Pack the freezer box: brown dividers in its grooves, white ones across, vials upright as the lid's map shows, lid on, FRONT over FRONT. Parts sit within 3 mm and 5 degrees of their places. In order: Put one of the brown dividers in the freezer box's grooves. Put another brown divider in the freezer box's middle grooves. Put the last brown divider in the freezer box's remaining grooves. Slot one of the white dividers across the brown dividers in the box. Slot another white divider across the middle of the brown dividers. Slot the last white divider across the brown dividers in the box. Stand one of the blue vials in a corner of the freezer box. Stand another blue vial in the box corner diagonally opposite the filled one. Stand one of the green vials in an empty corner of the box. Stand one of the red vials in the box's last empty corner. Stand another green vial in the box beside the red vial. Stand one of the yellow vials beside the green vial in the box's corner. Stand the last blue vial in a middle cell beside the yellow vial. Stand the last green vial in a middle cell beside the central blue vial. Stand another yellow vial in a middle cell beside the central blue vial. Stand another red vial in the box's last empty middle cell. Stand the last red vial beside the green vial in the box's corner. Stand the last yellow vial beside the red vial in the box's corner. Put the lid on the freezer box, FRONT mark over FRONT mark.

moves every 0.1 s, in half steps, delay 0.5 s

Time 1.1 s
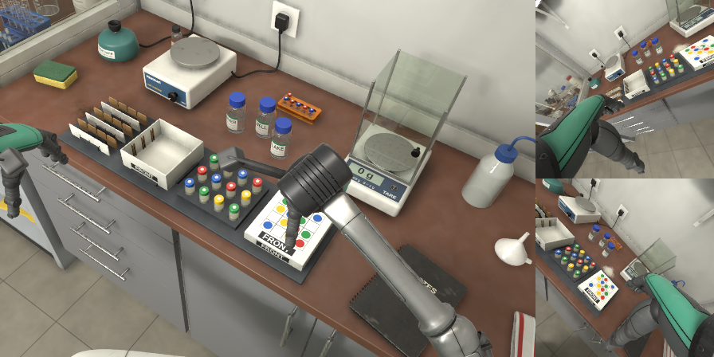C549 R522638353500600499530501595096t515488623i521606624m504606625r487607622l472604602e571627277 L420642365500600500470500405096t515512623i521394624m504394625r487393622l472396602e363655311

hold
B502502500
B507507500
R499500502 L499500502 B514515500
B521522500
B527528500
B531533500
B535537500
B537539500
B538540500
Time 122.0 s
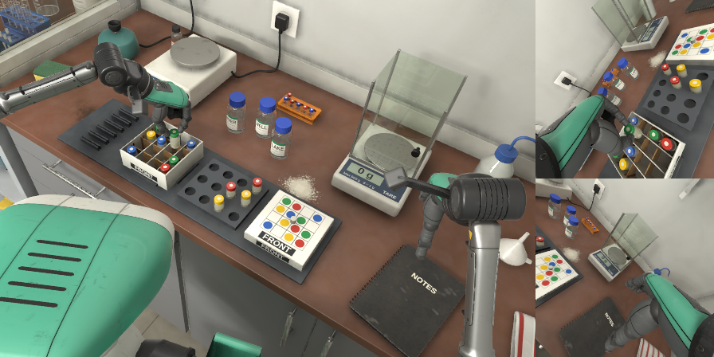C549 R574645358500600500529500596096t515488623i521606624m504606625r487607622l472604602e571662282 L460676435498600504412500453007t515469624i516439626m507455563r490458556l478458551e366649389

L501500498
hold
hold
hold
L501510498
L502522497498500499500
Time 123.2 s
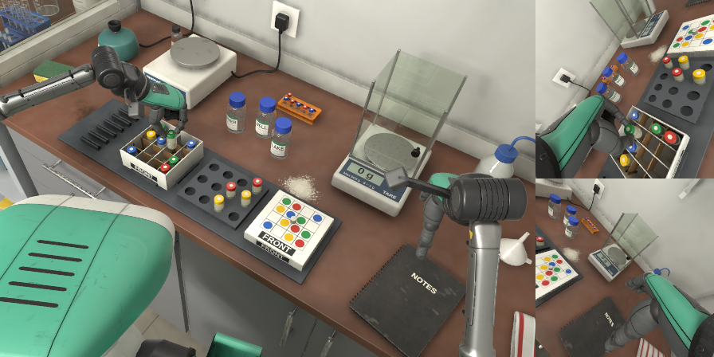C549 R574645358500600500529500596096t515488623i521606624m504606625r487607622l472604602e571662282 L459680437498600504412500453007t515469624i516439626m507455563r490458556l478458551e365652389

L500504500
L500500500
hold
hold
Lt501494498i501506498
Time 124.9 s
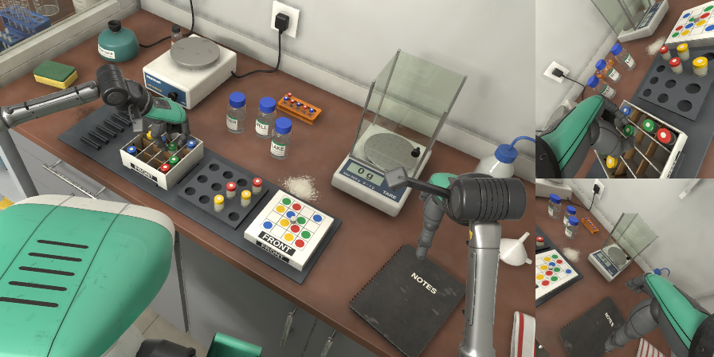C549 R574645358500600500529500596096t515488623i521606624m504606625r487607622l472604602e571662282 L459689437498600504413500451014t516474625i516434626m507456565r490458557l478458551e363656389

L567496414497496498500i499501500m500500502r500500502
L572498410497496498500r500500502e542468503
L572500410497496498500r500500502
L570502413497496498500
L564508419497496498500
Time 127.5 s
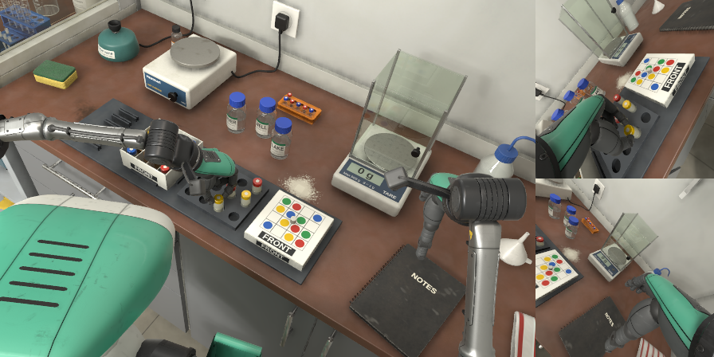C549 R574645358500600500529500596096t515488623i521606624m504606625r487607622l472604602e571662282 L488689401500600500414500448008t515471625i515439625m507457574r490460565l479461559e382645391

L413488572502508501500m500500497r499500497l500500498
L411500576502508501500
L411498576503508502500m500500497r500499498l500499498
L412500574502506504500e451522486
L416500567502506504500
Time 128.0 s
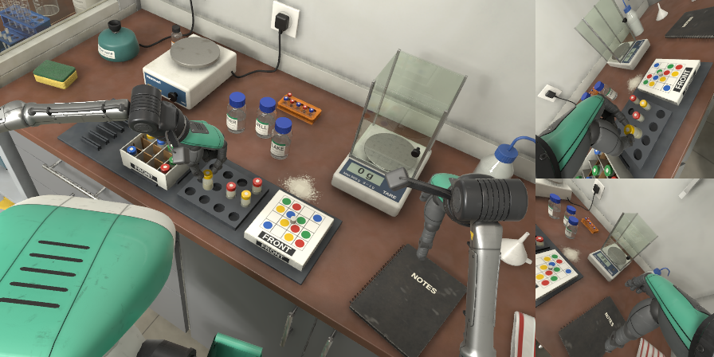C549 R574645358500600500529500596096t515488623i521606624m504606625r487607622l472604602e571662282 L478674409500600501413501451007t515470624i516439625m507457568r490460560l479460554e374643389

L434502555503508502500t502488497m500499498r500499499l500499499
L452510540
L473512524502504501500
L487512511r500499499
L496508502
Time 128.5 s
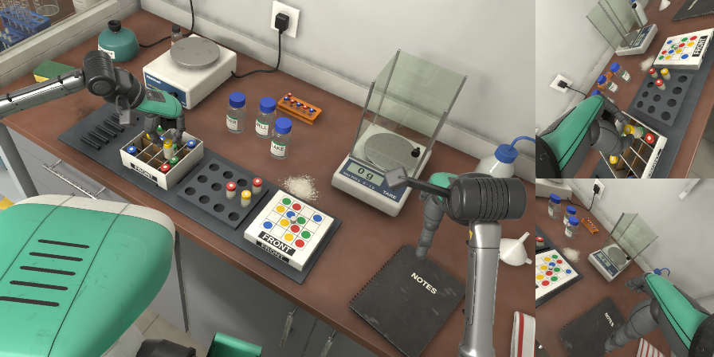C549 R574645358500600500529500596096t515488623i521606624m504606625r487607622l472604602e571662282 L457675427499600503410500456007t515470624i516439625m507456565r490459557l479460552e362650387

hold
hold
hold
hold
L501510498502498501500
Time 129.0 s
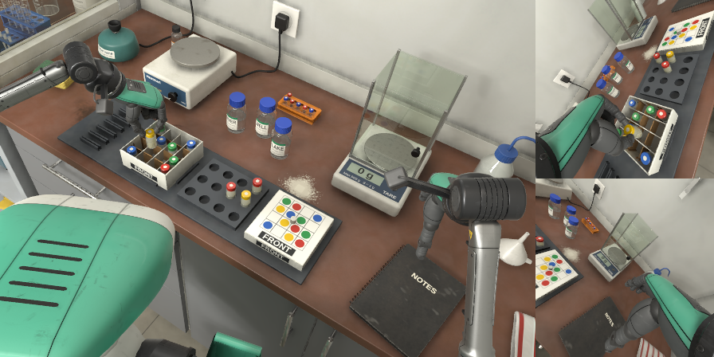C549 R574645358500600500529500596096t515488623i521606624m504606625r487607622l472604602e571662282 L448677435498600505408500460007t515470624i516439625m507455563r490458556l478459551e356655385

L503524499
L503538499501500503500
L500544500
L500542500
L500532500
L500520500
L500510500e495498497
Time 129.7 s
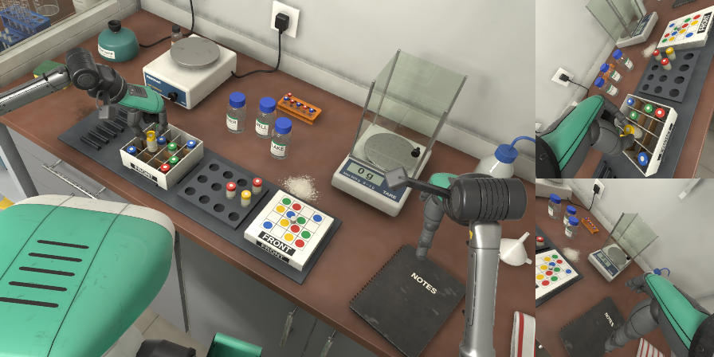C549 R574645358500600500529500596096t515488623i521606624m504606625r487607622l472604602e571662282 L448681435497600506409500459007t515470624i516439625m507455563r490458556l478459551e356655385

hold
hold
hold
L498500499500498500500t501491498i501508498
Lt500497499i500503499
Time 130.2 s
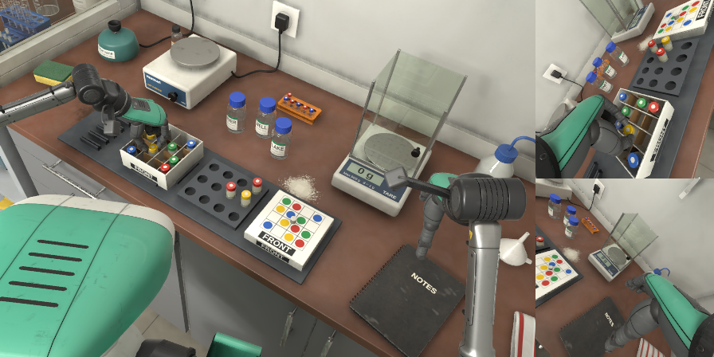C549 R574645358500600500529500596096t515488623i521606624m504606625r487607622l472604602e571662282 L448689435496600506409499459007t515470624i516439625m507455563r490458556l478459551e355659385

L500500500t500501500i500499500
L500500500t500501500
Lt500502500i500498500
L500500500500498500500t500502500i500498500
L500496500500496500500t501503500i500498500
L501490498t501501500i500498500m500500502r500501502l500501501
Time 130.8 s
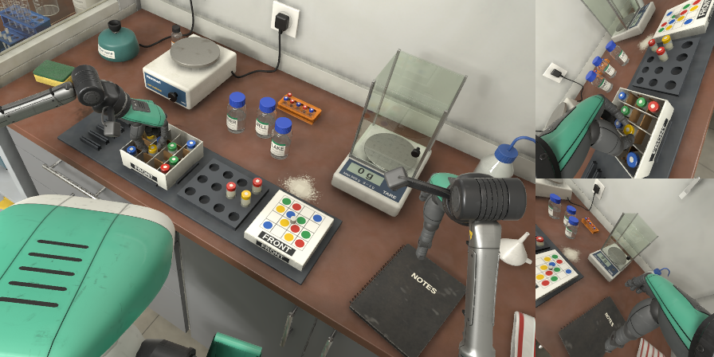C549 R574645358500600500529500596096t515488623i521606624m504606625r487607622l472604602e571662282 L448690435496600506409499458009t515470624i515438626m507455563r490458556l478459551e354658385

L499482497m500501507r500501504l500501503
L503478495500498500500t500499500m499501509l501503504
L524476486r500501506l501501505
L552478474499496497500m499500504
L575486462499494497500m500500502r500501504l500500503e544472516
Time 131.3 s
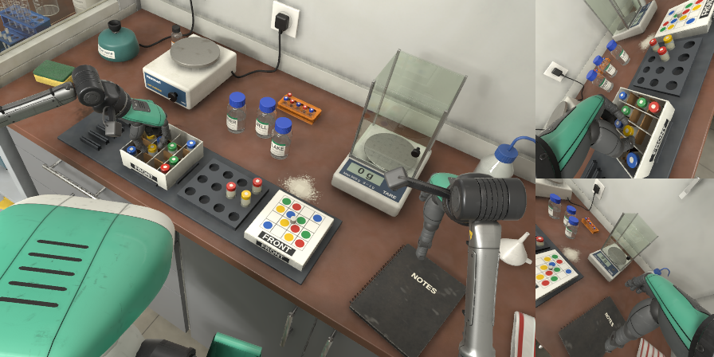C549 R574645358500600500529500596096t515488623i521606624m504606625r487607622l472604602e571662282 L448689435496600506410499457013t515474624i515435626m507455563r490458556l478459551e354658385

L587494453497494498500m500500502
L593498450497494498500r500500502l500500502
L592500451497492498500
L592500451498492496500e570474515
L592500451498492496500e575472510
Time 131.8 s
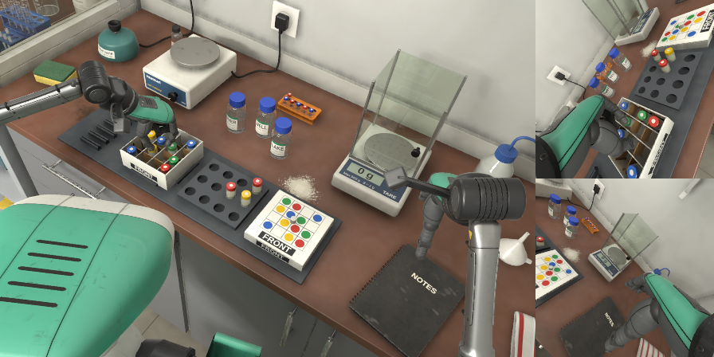C549 R574645358500600500529500596096t515488623i521606624m504606625r487607622l472604602e571662282 L455684431497600505411500455013t515473624i515434626m506457572r490460563l479461557e358656386

L589504452498492496500e572476507
L582508457498494496500
L556518470498496499500
L530526483
L510526494
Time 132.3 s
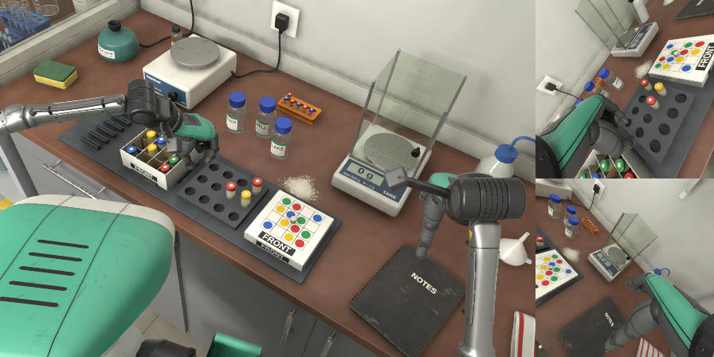C549 R574645358500600500529500596096t515488623i521606624m504606625r487607622l472604602e571662282 L479684418499600502414500449013t516473624i515434626m506457574r490460566l478461559e374649391

L501520498
L500510500501500498500
L500504500
L498502499
hold
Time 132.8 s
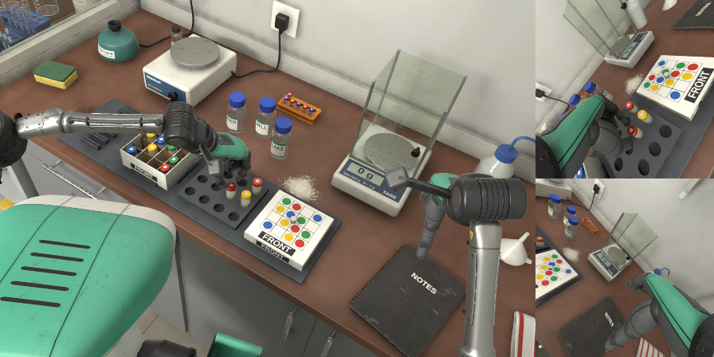C549 R574645358500600500529500596096t515488623i521606624m504606625r487607622l472604602e571662282 L495688410499600500416499446013t516473624i515434626m506457574r490460566l478461559e389646393

hold
hold
L498498499t499495500i500506500
L497498498500502500500
L497498498500504500500t500495500i500506500
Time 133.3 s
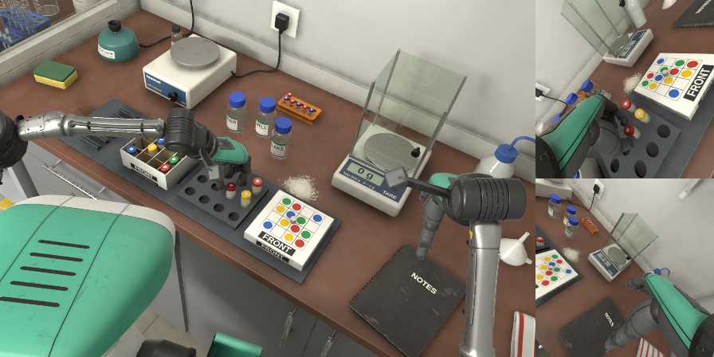C549 R574645358500600500529500596096t515488623i521606624m504606625r487607622l472604602e571662282 L495691410500600500416500446013t516473624i515434626m506457574r490460566l478461559e389647393

L498498499500504500500t501497499i501504499
L500492500t501493498i501508497m500500499r500500499l500500499
L500482500t501489497i502512496m500500497r500500497l501500497
L500458500t501488496
L495438501t501487496i501511496m500500497r500500497l501499497e503476490
L472430512500504500500m500500497r500500497e485478489
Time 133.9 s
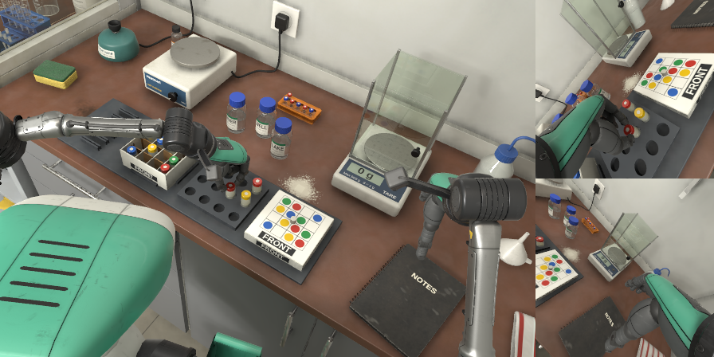C549 R574645358500600500529500596096t515488623i521606624m504606625r487607622l472604602e571662282 L494690410500600500415500447008t515470625i515437626m506457574r490460566l478461559e388647393

L449438524502506501500m500500497l500500498e462488490
L425464538502506501500i502512497m500500497r500500497l500500498e441508494
L414484546502506501500e432516494
L409498547501508503500t502488497m500500497r500499497l500499498
L410500545502508504500
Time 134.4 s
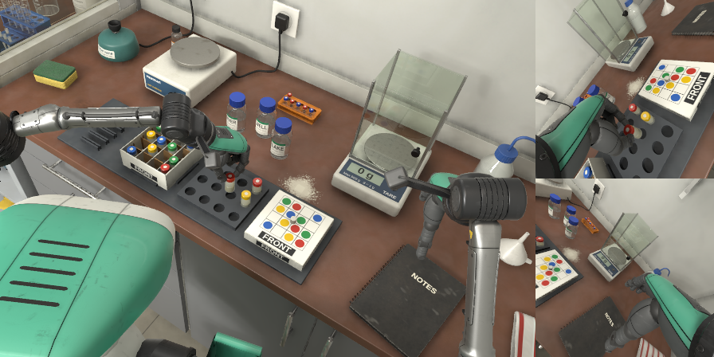C549 R574645358500600500529500596096t515488623i521606624m504606625r487607622l472604602e571662282 L492679411500600501414500449007t515469624i515439625m506456570r491460562l479460556e387644392

L410500545503508502500m500500497r499499498l500499498
L415502544503508502500
L432506535502508501500e455518486
L452508523502506501500m500499499r500499499l500499499
L474510513
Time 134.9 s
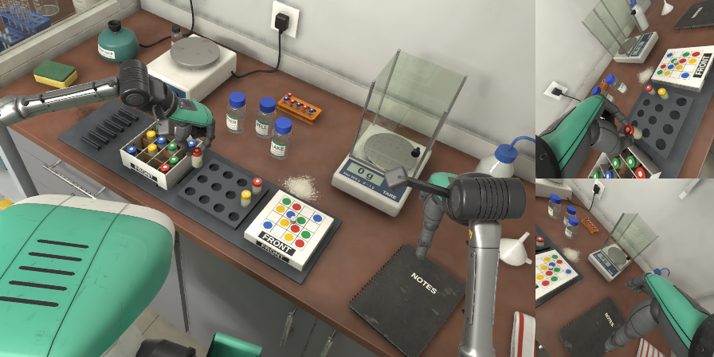C549 R574645358500600500529500596096t515488623i521606624m504606625r487607622l472604602e571662282 L473674421499600502412500453007t515469624i516439626m506456566r491459558l479460553e374647390

L489512507
L496508502
hold
hold
L500500500
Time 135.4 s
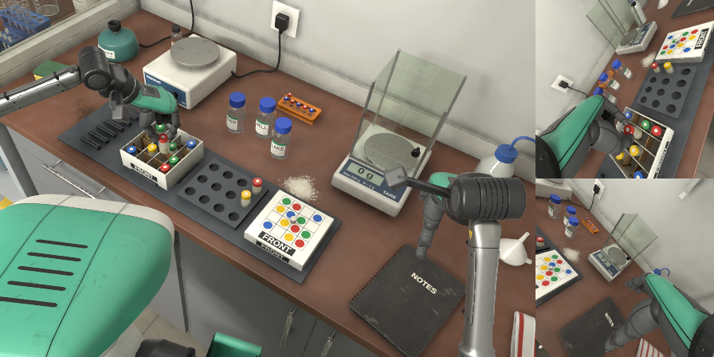C549 R574645358500600500529500596096t515488623i521606624m504606625r487607622l472604602e571662282 L455676430498600505409501459007t515469624i516439626m506455563r490458556l478458551e360653387

hold
hold
hold
L502510497
L502524497501502498500
L501540498
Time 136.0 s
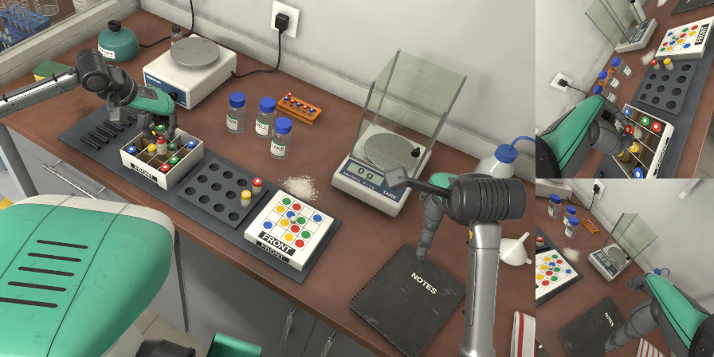C549 R574645358500600500529500596096t515488623i521606624m504606625r487607622l472604602e571662282 L454677431498600505409500459007t515469624i516439626m506455563r490458556l478458551e359654387

L500546500
L500540500
L500530500
L500518500
L500510500
hold
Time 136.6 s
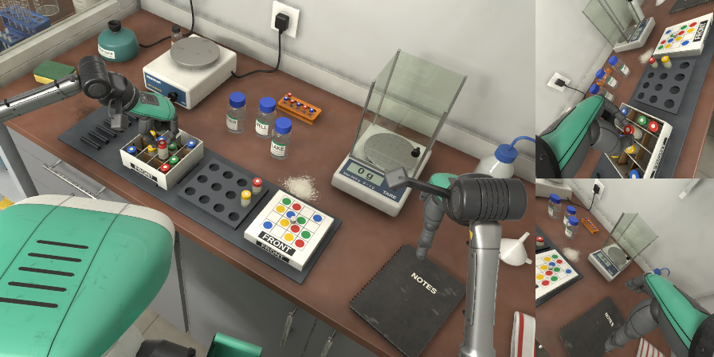C549 R574645358500600500529500596096t515488623i521606624m504606625r487607622l472604602e571662282 L455682430499600505409501460007t515469624i516439626m506455563r490458556l478458551e358656387

hold
hold
L500500500500498500500t502494498i501506498
L500500500500496500500t499500500i500501500
L498500499500498500500t500501500i500499500
